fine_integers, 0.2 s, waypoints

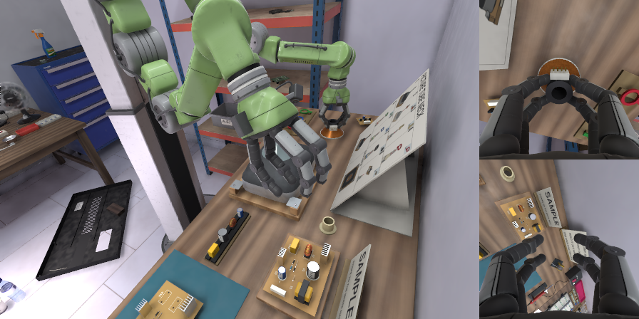R 485 -492 289, 43 -32 -85, 70 -48 53, 46, tips 18 -31 146, 18 31 147, -18 31 147, -18 -31 147. L 596 129 48, -1 0 -100, -100 -3 1, 24, tips 18 20 147, 18 -20 147, -18 -19 147, -18 19 147. Base. Camera 498 -785 557, -26 76 -59, 97 22 -13
48529,-49199,28928,23187,12131,3329,4647,1842,-3122,14629,1842,3125,14659,-1842,3125,14659,-1842,-3123,14659,59605,12906,4771,22574,-21845,-112,2420,1846,2013,14657,1842,-2007,14692,-1842,-1917,14676,-1842,1918,14672,0,0,0

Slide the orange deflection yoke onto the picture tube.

48521,-49179,28943,23189,12134,3323,4642,1842,-3147,14634,1842,3082,14665,-1842,3082,14665,-1842,-3081,14664,59631,12900,4788,22577,-21850,-108,768,1845,593,14166,1842,48,13916,-1842,91,13924,-1842,144,13992,5,-1,2
